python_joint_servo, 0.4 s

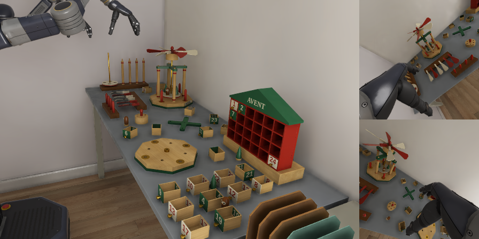R joints 6 108 -67 61 64 -97 51, 592 0 459, 0 0 -100, 100 0 0, 96, tips 15 -12 123, 21 106 124, 4 106 125, -13 107 122, -28 104 102. L joints 87 85 -46 98 85 -98 6, 404 442 403, 0 0 -100, -100 0 0, 96, tips 15 12 123, 23 -106 124, 6 -106 125, -10 -40 66, -21 -39 59. Torso joints 581. Base. Camera 387 -1348 568, 32 87 -37, 94 -33 4
right.servo_j([0.097, 1.885, -1.166, 1.064, 1.116, -1.694, 0.882])
right.gripper.move(0.096)
right.move_thumb(0.015, -0.012, 0.123)
right.move_index(0.021, 0.106, 0.124)
right.move_middle(0.004, 0.106, 0.125)
right.move_ring(-0.013, 0.107, 0.122)
right.move_little(-0.028, 0.104, 0.102)
left.servo_j([1.526, 1.483, -0.799, 1.703, 1.492, -1.706, 0.105])
left.gripper.move(0.096)
left.move_thumb(0.015, 0.012, 0.123)
left.move_index(0.023, -0.106, 0.124)
left.move_middle(0.006, -0.106, 0.125)
left.move_ring(-0.010, -0.040, 0.066)
left.move_little(-0.021, -0.039, 0.059)
torso.move(0.581)
base.move(0.000, 0.000, 0.000)

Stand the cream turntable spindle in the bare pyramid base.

right.servo_j([0.098, 1.887, -1.165, 1.072, 1.117, -1.698, 0.886])
left.servo_j([1.530, 1.482, -0.795, 1.706, 1.495, -1.708, 0.104])
left.move_middle(0.005, -0.106, 0.125)
base.move(0.080, -0.005, 0.222)
